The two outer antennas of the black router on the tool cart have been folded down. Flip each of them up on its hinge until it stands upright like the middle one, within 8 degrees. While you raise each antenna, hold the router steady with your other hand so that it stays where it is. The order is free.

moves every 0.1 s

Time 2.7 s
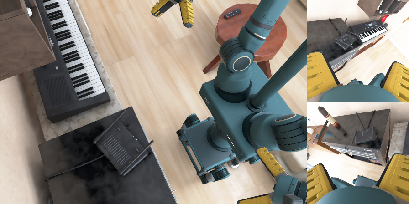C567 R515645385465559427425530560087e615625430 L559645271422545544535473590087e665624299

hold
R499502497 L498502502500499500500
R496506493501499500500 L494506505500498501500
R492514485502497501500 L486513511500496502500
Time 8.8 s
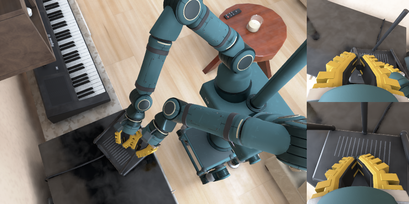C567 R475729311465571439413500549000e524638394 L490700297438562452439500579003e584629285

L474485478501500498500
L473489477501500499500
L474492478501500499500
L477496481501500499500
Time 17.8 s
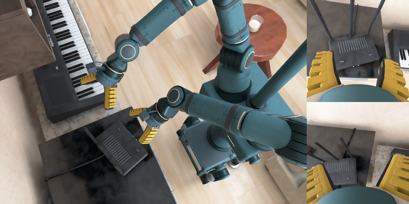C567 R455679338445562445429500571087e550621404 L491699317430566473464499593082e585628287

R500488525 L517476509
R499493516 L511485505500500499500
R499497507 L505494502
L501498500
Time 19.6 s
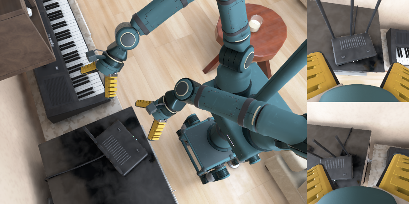C567 R455677344445563445429500571087e553620409 L495693319430567473464500593087e591625288

done
